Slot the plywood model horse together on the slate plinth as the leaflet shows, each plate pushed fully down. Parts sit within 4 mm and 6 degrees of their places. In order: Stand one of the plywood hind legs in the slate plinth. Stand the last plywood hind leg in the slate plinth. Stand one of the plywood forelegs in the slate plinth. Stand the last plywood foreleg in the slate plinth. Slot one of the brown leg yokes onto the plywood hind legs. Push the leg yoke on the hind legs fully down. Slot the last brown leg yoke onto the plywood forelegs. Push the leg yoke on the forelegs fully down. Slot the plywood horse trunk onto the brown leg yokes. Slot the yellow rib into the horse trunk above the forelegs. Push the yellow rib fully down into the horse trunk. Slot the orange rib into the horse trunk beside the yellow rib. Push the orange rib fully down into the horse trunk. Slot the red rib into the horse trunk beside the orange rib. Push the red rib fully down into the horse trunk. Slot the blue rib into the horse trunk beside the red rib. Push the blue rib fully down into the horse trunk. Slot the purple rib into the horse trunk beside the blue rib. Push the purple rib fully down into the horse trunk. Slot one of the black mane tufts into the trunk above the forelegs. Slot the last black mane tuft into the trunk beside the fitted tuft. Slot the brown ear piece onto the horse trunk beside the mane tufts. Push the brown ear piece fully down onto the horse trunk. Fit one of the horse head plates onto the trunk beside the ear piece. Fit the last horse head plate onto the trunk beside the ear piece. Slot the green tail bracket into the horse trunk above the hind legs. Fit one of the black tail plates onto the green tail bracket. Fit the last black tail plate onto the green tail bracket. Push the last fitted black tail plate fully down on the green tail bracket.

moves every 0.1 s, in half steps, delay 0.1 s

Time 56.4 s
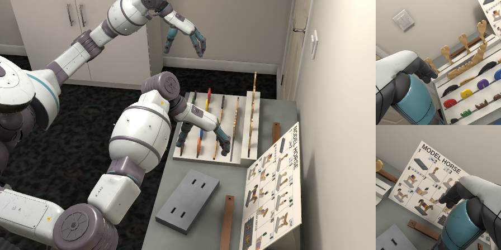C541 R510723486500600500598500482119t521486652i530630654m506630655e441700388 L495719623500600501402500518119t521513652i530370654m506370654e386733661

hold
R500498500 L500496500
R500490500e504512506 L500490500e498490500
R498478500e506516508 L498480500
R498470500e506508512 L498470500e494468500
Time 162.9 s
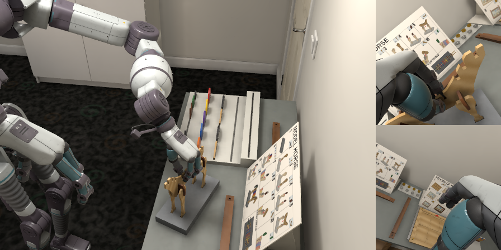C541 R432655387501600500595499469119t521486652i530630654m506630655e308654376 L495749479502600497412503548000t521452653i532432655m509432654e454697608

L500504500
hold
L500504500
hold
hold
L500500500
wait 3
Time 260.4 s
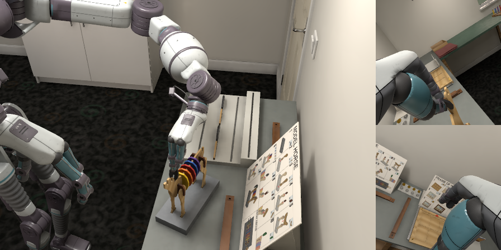C541 R432654387501600500595499469119t521486652i530630654m506630655e308654377 L490726468484594469527535590000t521452653i524432655m509444579e462673607

L500512500e500502498
L500512500e500500498
L500510500e500502498
L500512500e500506498
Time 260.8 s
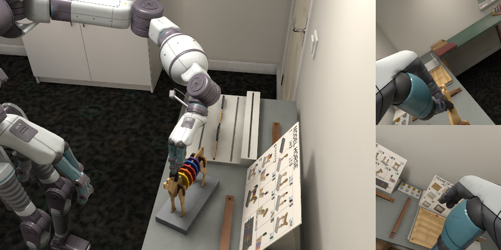C541 R432654387501600500595499469119t521486652i530630654m506630655e308654377 L490729468484594469527535590000t521452653i524432655m509444579e462674607

L500512500e500508498
L500510500e500506498
L500508500e498504500
L500508500e498504498
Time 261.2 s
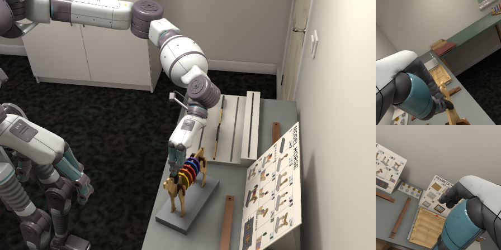C541 R432654387501600500595499469119t521486652i530630654m506630655e308654377 L490731468484594469527535590000t521452653i524432655m509444579e461675607

L500508500e500504498
L500506500
hold
hold
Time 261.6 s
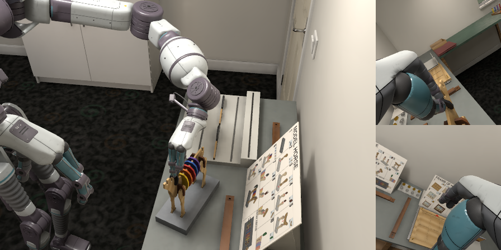C541 R432655387500600500595499469119t521486652i530630654m506630655e308654377 L490733468484594469527535590000t521452653i524432655m509444579e461676607

hold
hold
hold
Lt500504500i500501500
Lt501503499i500501500
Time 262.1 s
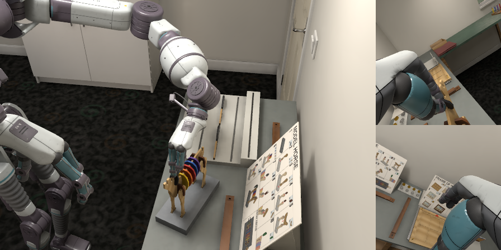C541 R432654387501600500595499469119t521486652i530630654m506630655e308654377 L490732468484594469527535590000t521452653i524432655m509444579e461676607

Lt502503499i500501500
Lt503503499
Lt502505500
Lt501508501
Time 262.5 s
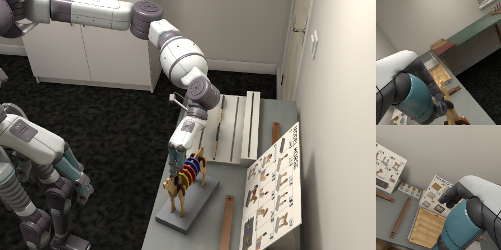C541 R432654387501600500595499469119t521486652i530630654m506630655e308654377 L490732468484594469527535590000t523458653i525432655m509444579e461676607

Lt498508501
Lt497503500i500499500
Lt497500500
Lt498498500
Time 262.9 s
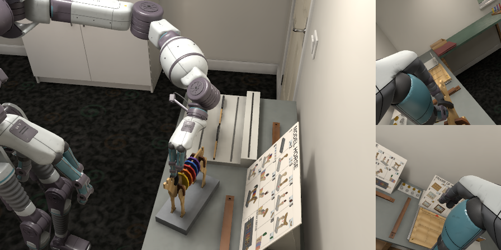C541 R432654387501600500595499469119t521486652i530630654m506630655e308654377 L490732468484594469527535590006t522465653i525432655m509444579e461676607

hold
Lt500499500
hold
L498496496
L496492492
L494490488
L494488490
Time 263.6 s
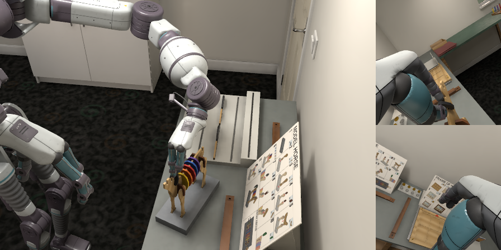C541 R432654387501600500595499469119t521486652i530630654m506630655e308654377 L490732467484594469527535590005t521463653i525432655m509444579e461676606

L498486498
L502482506
L507490514
L507496518
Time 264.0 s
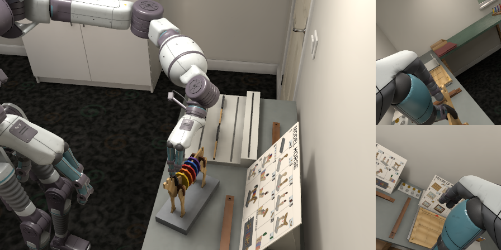C541 R432655387501600500595499469119t521486652i530630654m506630655e308654376 L489729466484594469527535590005t521463653i525432655m509444579e462674606

L505502514
hold
hold
hold
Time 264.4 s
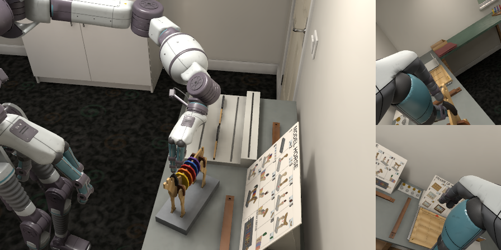C541 R432654387501600500595499469119t521486652i530630654m506630655e308654377 L490729469484594468527535590005t521463653i525432655m509444579e461674608

hold
hold
L500504500
L500508500
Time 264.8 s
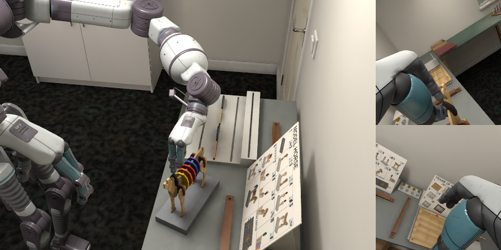C541 R432654387501600500595499469119t521486652i530630654m506630655e308654376 L490729469484594469527535590005t521463653i525432655m509444579e461674608

L500510500
L500510500e500500500
L500508500e500500498
L500506500e500502498
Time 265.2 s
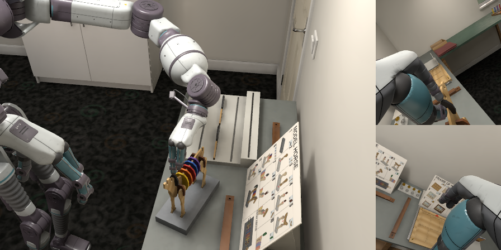C541 R432655387501600500595499469119t521486652i530630654m506630655e308654377 L490731469484594469527535590005t521463653i525432655m509444579e461675608

L500506500e500502500
hold
L500504500
L500500500
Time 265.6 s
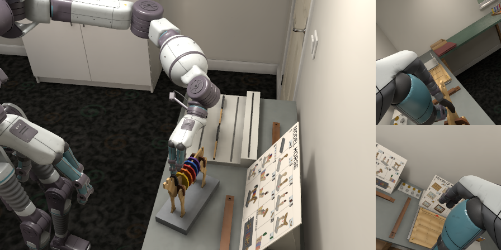C541 R432655387501600500595499469119t521486652i530630654m506630655e308654376 L490731469484594469527535590005t521463653i525431655m509444579e461675608

hold
hold
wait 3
L496476512t501495500i499494500m500501510
L491454528t501497500i499491499
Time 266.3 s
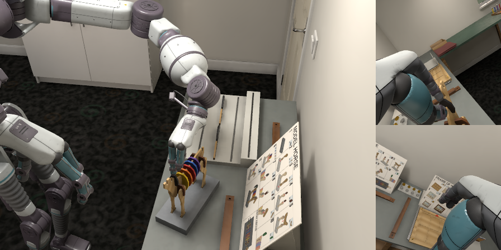C541 R432655387501600500595499469119t521486652i530630654m506630655e308654376 L490731469484594469527535590005t521463653i525431655m509444579e461675608

L482448567500490500500e493460586
L472468605502480502500i499497500e483456629
L471488633504470502500m499500503e468456655
L473502639506464504500i500501500e458454654
